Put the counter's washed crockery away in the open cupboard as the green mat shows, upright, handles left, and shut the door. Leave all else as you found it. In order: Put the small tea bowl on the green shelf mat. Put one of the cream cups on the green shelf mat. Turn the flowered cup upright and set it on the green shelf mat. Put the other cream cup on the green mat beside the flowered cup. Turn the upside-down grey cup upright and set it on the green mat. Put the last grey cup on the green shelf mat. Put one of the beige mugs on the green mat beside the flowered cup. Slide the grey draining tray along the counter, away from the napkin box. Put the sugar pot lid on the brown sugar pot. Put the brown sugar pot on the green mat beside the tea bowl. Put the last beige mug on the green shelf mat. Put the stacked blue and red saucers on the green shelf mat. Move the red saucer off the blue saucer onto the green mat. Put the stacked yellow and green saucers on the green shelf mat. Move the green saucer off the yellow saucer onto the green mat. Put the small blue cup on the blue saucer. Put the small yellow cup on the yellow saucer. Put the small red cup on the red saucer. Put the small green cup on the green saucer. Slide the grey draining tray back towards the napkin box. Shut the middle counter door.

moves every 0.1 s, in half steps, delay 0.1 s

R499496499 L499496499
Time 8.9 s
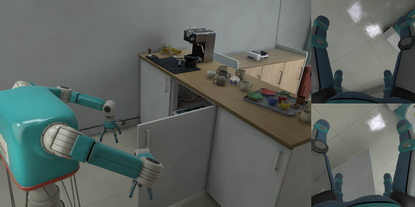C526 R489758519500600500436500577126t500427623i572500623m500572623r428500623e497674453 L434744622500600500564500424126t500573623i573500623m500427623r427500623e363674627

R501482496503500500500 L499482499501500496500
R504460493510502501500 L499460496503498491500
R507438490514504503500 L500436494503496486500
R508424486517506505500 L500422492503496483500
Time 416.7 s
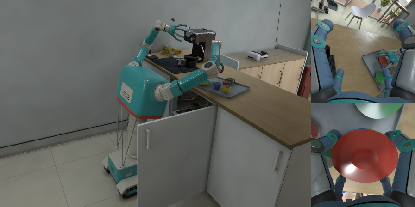C526 R619671747510599509503491600089t500446623i551500623m500548623r450500623e594646678 L560613814597524499523405478120t500567623i566500623m500434623r433500623e483652858

R499496496i493498500m499496500r509498500 L500496494 B500499449
R501498496i493498500r509498500 B500497442
Ri493498500m499496500r509498500 B500495442
Ri493498500m499496500r509498500 L500498500 B500493451
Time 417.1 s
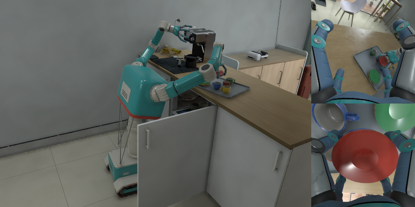C526 R621671728511599507517491598089t500446623i550500623m500548623r450500623e587646664 L571613803596524485520405475120t500567623i566500623m500434623r433500623e502652857

Ri493498500m499496500r509498500 B500490466
Ri493497500m499496500r509497500 B500488485
R496494504i493497500m499497500r509497500 L494496503 B495487496
Ri493497500m499497500r509497500 B485487499
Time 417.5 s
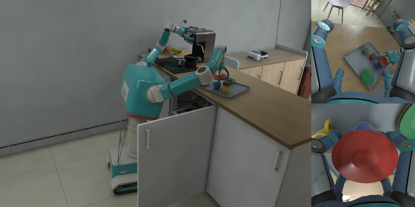C526 R621671714512599506527491596088t500446623i550500623m500548623r450500623e580646653 L579613793594524476518405473120t500567623i566500623m500434623r433500623e515652855

Ri493497500m499497500r509497500 B474488489
Ri493497500m499497500r509497500 B465491478
R498496493i493497500m499497500r509497500 B456492476
Ri493497500m499497500r509497500 L497498500 B448493476
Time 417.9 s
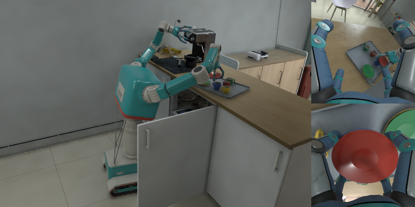C526 R611671716511599506523491597089t500446623i550500623m500548623r450500623e572646654 L566613794595524479518405474120t500567623i566500623m500434623r433500623e499652852

Ri493497500m499497500r509497500 B442494476
Ri493497500m499497500r509497500 B437496475
Ri494497500m499497500r509497500 B435497475
Ri494497500m499497500r509497500 B435498477
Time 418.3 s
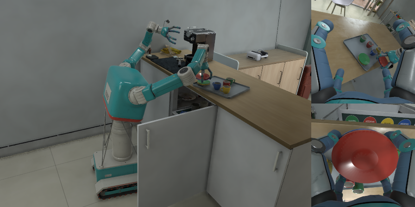C526 R587671708511599506523491597089t500446623i550500623m500548623r450500623e548646646 L542613786595524479518405474120t500567623i566500623m500434623r433500623e476652845

Ri494497500m499497500r509497500 B437498479
Ri493497500m499497500r509497500 B442499480
Ri493497500m499497500r509497500 B449499481
Ri493497500m499497500r509497500 B457499482
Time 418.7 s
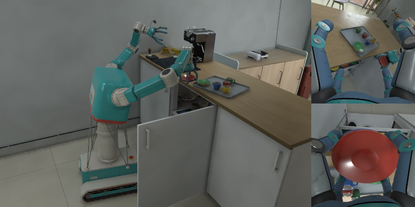C526 R560671699512599506524491597089t500446623i551500623m500548623r450500623e522646637 L516612777595524478518405474120t500567623i566500623m500434623r433500623e451652837

R500498503i493497500m499497500r509497500 B467500483
Ri494497500m499497500r509497500 B477500483
Ri494497500m499497500r509497500 L500498500 B489500486
Ri494497500m499497500r509497500 B495499495
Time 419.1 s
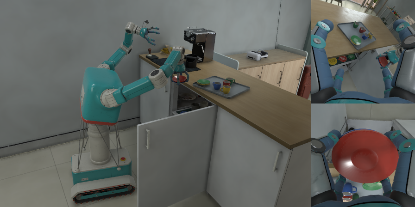C526 R546671693512599506525491596089t500446623i550500623m500548623r450500623e507646632 L503613772594524477518405474120t500567623i566500623m500434623r433500623e439652832

Ri493497500m499497500r509497500 B494499512
Ri493497500m499497500r509497500 B490498532
R493492502i493497500m499497500r509497500 L490494502 B485499546
R497496503i494497500m499497500r508497500 B481500555
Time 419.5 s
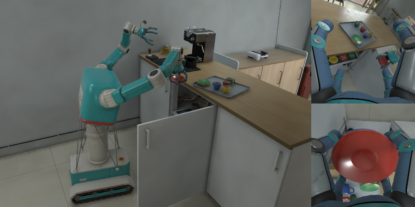C526 R543671697511599507522491597089t500446623i550500623m500548623r450500623e506646634 L498613774595524480519405474120t500567623i566500623m500434623r433500623e431652832

Ri494497500m499497500r508497500 B479502565
Ri494497500m499497500r509497500 L496496501 B478504572
R500496500i494497500m499497500r509497500 B477506578
R499496501i494497500m499497500r509497500 B478508580
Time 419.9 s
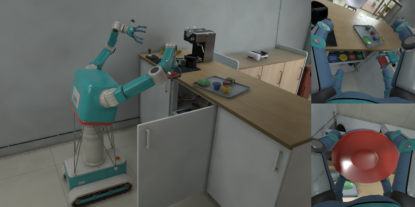C526 R534671716510599508506491599089t500446623i551500623m500548623r450500623e507646648 L476613785597524496522405478120t500567623i566500623m500434623r433500623e401652831

Ri494497500m499497500r509497500 B480510580
Ri494497500m499497500r509497500 B483511576
Ri494497500m499497500r509497500 B487513566
Ri494497500m499497500r509497500 B492515549
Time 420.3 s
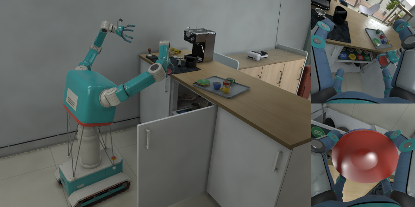C526 R522671733509599510490491599089t500446623i551500623m500548623r450500623e506646662 L454612792596524511526405481120t500567623i566500623m500434623r433500623e373652826

R501498499i494497500m499497500r509497500 L503500500
Ri494497500m499497500r509497500
R500496494i494497500m499497500r509497500 L500496497
Ri494497500m499497500r508497500 L497494494
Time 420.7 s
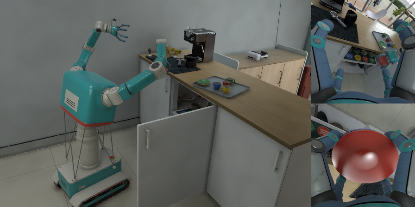C526 R517671743508599510482491598089t500446623i551500623m500548623r450500623e507646670 L445613796595524519527405484120t500567623i566500623m500434623r433500623e360653823

Ri494497500m499497500r509497500
Ri494497500m499497500r509497500
Ri494497500m499497500r509497500
Ri494497500m499497500r508497500
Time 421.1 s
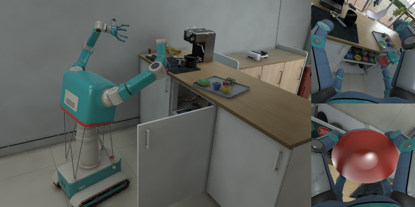C526 R517671742508599510482491598089t500446623i551500623m500548623r450500623e507646670 L444613795595524519527405484120t500567623i566500623m500434623r433500623e360652822

Ri494497500m499497500r508497500
Ri494497500m498497500r509497500
Ri494497500m498497500r509497500 B500500500
R499502499i494497500m498497500r509497500
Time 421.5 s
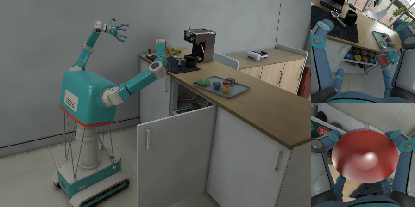C526 R516671742508599511482491598089t500446623i551500623m500548623r450500623e507646670 L444613795595524519527405484120t500567623i566500623m500434623r433500623e359652822

R496510499500496500500i494497500m498497500r508497500
R507526498500494500500i494497500m498497500r509497500 L504498499
R511542497499490501500i494497500m498497500r509497500e518530493 L508500500
R504546493500488500500i494497500m498497500r508497500e522540491
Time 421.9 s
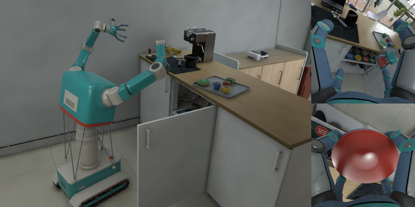C526 R516675743507599510479491597089t500446623i551500623m500548623r450500623e508648670 L443613796595524520528405484120t500567623i566500623m500434623r433500623e358652821

R504558496500484500500i494497500m498497500r508497500e524546493 L496496496
R506574500499480501500i494497500m498497500r509497500e524554495 L497498500
R503584500499476501500i494497501m498497501r509497500e524560495
R501592496497474500500i494497501m498497501r508497500e525568491 L496496499
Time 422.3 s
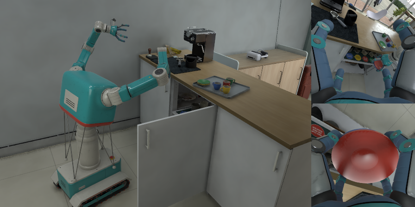C526 R518688742506599511468492594089t500446623i551500623m500548623r450500623e513658667 L444613795595524519527405484120t500567623i566500623m500434623r433500623e360652822

R497596492497472500500i494497500m498497500r508497500e521574490 L496496499
R496604487496470501500i493497500m498496500r509497500e520584486
R493608482497466503500i493497500m498496500r509497500e517590483
R488612478497466503500i494497500m498497500r508497500e512594479
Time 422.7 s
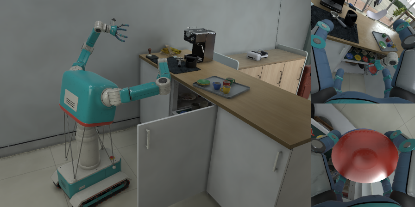C526 R518713740502600509446494584089t500446623i551500623m500548623r450500623e519679664 L444613795595524519527405484120t500567623i566500623m500434623r433500623e360652822

R483612472497466500500i494497500m498497500r508497500e507596476
R478612468496466499500i494497500m498497500r508497500e501598470
R475608462497466500500i494497500m498497500r508497500e495594468 L499498499
R471602461497466500500i494497500m498497500r508497500e488594466
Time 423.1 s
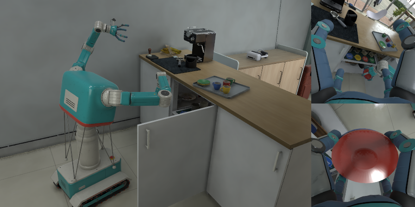C526 R515738734500600506427496568089t500446623i551500623m500548623r450500623e519699658 L444613795595524519527405484120t500567623i566500623m500434623r433500623e360652822

R467598457497466500500i494497500m498497500r508497500e482594466
R465590455496470499500i494497500m498497500r508497500e477588464
R464582454496472499500i494497500m498497500r508497500e474580464
R465572452496474499500i494497500m498497500r508497500e471574461
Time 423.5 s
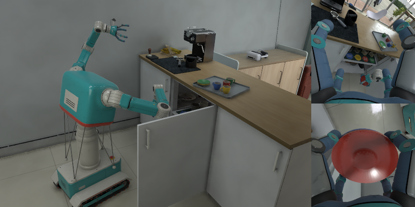C526 R509756726499600504414497551089t500446623i551500623m500548623r450500623e516714652 L444613795595524519527405484120t500567623i566500623m500434623r433500623e360652822

R467562454497478500500i494497500m498497500r508497500e470566462
R470552457497482500500i494497500m498497500r509497500e468558464
R472542459497486497500i494497500m498497500r508497500e471548467
R475534465499488499500i494497500m498497500r508497500e473540471
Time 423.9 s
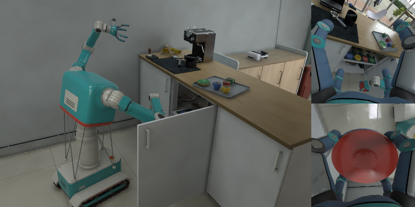C526 R502771716499600502407498536089t500446623i551500623m500548623r450500623e509729644 L444613795595524519527405484120t500567623i566500623m500434623r433500623e360652822

R480524472499490499500i494497500m498497500r508497500e477532475
R485516478499492499500i494497500m498497500r508497500e481522482
R490510485i494497500m498497500r509497500e487516487
R494504492500498500500i494497500m498497500r508497500
